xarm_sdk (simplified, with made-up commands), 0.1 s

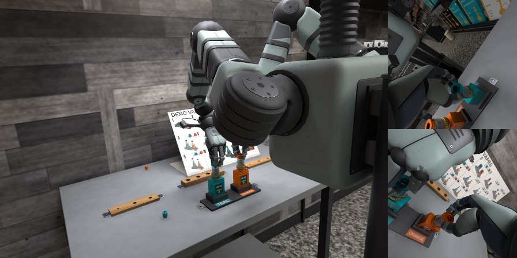R 404 -49 141, 0 1 -100, 99 -15 0, 21, tips 12 22 104, 20 56 106, 5 57 105, -8 36 47. L 406 61 142, -1 1 -100, 99 -16 -1, 22, tips 12 -23 104, 20 -57 105, 5 -57 105, -8 -36 47. Base. Camera -240 497 451, 85 -48 -24, -50 -86 -7
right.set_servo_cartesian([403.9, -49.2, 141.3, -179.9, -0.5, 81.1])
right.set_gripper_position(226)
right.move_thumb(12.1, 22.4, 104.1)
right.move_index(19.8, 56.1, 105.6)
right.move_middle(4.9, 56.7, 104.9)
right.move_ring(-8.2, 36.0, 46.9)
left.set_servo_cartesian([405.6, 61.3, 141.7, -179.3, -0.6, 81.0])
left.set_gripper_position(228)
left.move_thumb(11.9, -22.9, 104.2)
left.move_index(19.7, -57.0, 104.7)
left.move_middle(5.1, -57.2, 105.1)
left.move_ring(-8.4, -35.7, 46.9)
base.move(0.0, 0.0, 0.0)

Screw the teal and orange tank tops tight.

right.set_servo_cartesian([403.6, -49.1, 141.7, -179.9, -0.4, 81.1])
right.set_gripper_position(69)
right.move_thumb(13.9, 32.4, 102.0)
right.move_index(19.2, 51.8, 104.1)
right.move_middle(4.8, 51.5, 103.6)
right.move_ring(-8.2, 35.6, 47.2)
left.set_servo_cartesian([405.8, 61.8, 142.1, -179.2, -0.5, 80.9])
left.set_gripper_position(72)
left.move_thumb(12.4, -33.8, 101.3)
left.move_index(19.0, -51.6, 103.4)
left.move_middle(5.3, -51.9, 103.3)
left.move_ring(-8.4, -35.4, 47.6)
base.move(0.1, 0.0, 0.0)
